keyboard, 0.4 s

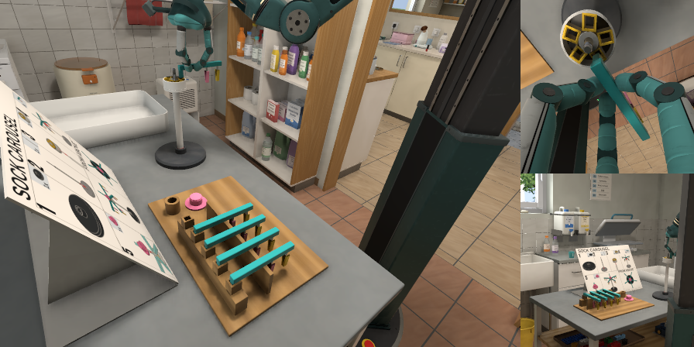R -163 185 757, -4 100 7, 32 -6 95, 11, tips 0 -12 151, 16 9 153, -10 6 152. Base. Camera 449, 5 56 83, 100 -9 0

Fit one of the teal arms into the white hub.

> a1 f9 x11
